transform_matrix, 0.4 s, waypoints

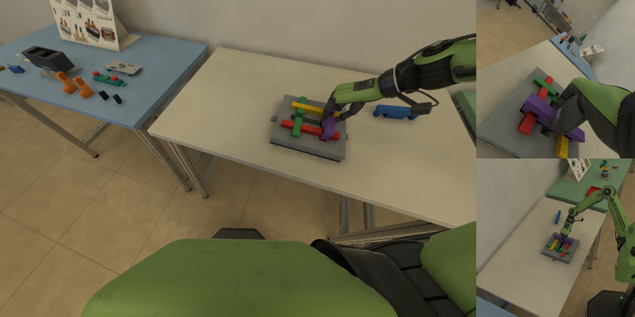R 490 -285 932, 15 0 -99, 35 94 5, 6, tips 15 31 124, 16 61 126, 7 44 65, -10 37 58. Base. Camera 118 1 1293, 51 1 -86, 2 -100 0
matrix: -0.925 0.350 0.148 0.490 0.353 0.936 -0.005 -0.285 -0.140 0.048 -0.989 0.932; gripper: 0.006; thumb: 0.015 0.031 0.124; index: 0.016 0.061 0.126; middle: 0.007 0.044 0.065; ring: -0.010 0.037 0.058
base: 0.000 0.000 0.000

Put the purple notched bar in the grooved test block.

matrix: -0.923 0.349 0.160 0.489 0.352 0.936 -0.012 -0.283 -0.154 0.045 -0.987 0.921; gripper: 0.000; thumb: 0.019 0.062 0.110; index: 0.021 0.029 0.110
